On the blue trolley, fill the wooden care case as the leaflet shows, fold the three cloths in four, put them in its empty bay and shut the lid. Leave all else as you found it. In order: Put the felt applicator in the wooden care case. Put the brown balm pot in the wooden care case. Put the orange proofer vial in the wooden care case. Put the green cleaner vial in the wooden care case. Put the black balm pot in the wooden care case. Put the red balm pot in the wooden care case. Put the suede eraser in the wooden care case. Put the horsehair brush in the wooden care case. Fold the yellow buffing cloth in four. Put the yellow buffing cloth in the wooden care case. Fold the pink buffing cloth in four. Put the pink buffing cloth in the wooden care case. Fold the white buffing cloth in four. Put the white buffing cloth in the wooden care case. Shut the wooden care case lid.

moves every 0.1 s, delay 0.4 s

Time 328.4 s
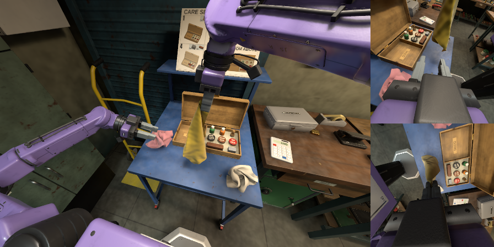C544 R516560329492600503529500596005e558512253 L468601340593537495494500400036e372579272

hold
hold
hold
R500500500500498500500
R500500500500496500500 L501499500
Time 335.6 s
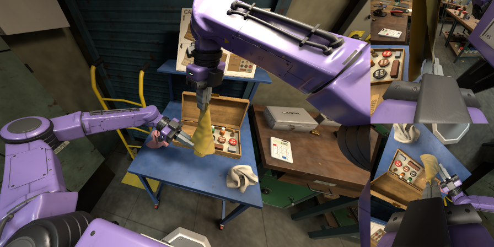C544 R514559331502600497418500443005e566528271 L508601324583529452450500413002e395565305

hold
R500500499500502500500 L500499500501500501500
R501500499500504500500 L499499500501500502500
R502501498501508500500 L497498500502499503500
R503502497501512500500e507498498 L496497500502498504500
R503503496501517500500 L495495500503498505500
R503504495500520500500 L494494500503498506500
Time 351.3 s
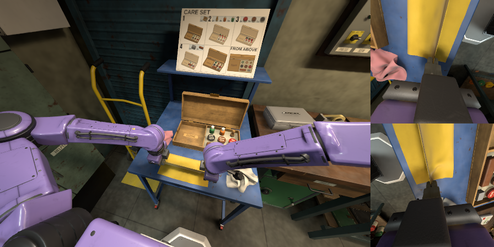C544 R526639310505598521524478595002e578529270 L471639325504599511475511404002e392558301

R502506496 L497507497
hold
hold
L499500500
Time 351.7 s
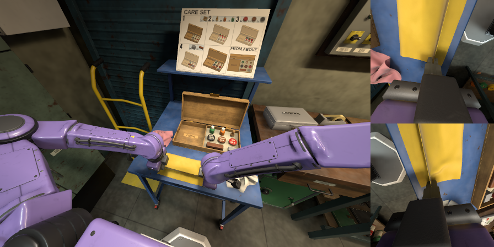C544 R526644307505597524524475594002e573529271 L471644322504599513475514404002e392560301

hold
R503501499
R503501499500500499523 L499500501500500501523
R502500499
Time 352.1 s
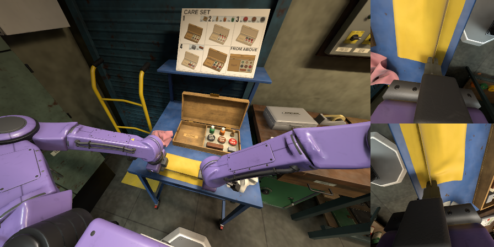C544 R525645307506597525524474594002e572528271 L471645321504599513475514404002e391560301

R501499500500500499536 L500498500500500500530
R499497500 L500497500
R499497500 L500496499
R500496500 L500495500
R500494500500500500503 L500494500500500500503
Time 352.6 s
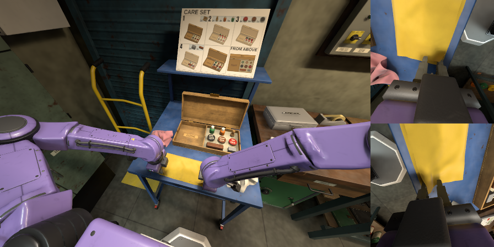C544 R526645307506597525524474594040e572528271 L470645321503599513475514404040e391560301

R501489500 L501491500
R502483500e512495491 L501488500
R506473501499500500500e521492486 L503483502
R511465501498501501503e528491481 L506480503499500501505
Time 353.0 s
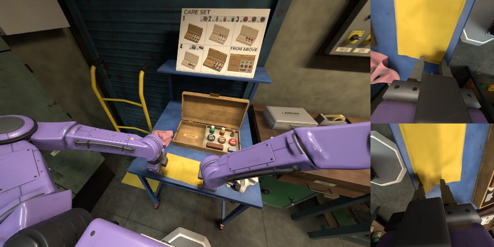C544 R526644307507596525524474594043e572527270 L470644321504599513475514404043e391559300

R519462502496501501500e536492477 L511480506497500502500
R527464501494500502500 L516484508495500502504
R533468501492500502500 L521491510493501502500
R537470501491500502500 L525496512492501502500
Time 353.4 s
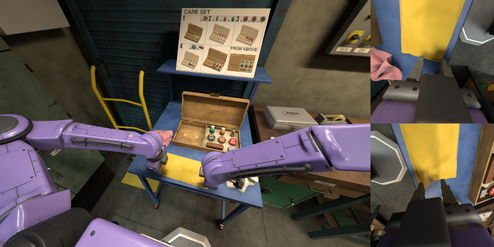C544 R527636307506597525524475594046e578525266 L471639322504599513475514404048e391557300

R539472501490501502500 L523499511492501502500e529494520
R540472501490501502504 L519500508494500501500
R540472501490501502500 L511500505496500501500
R539472501491500502500e528509478 L505500502498500500503
